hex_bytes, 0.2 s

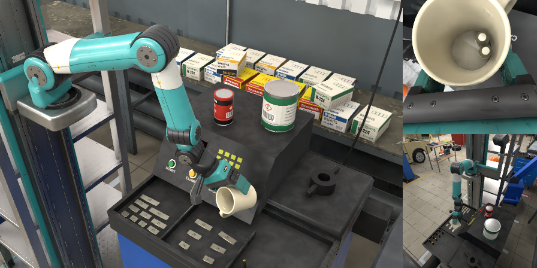R 93 857 884, 70 71 -11, -60 66 46, 76. Camera 1021, 0 59 80, 100 1 0

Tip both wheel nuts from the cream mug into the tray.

88879F90E83C867BAF4C4
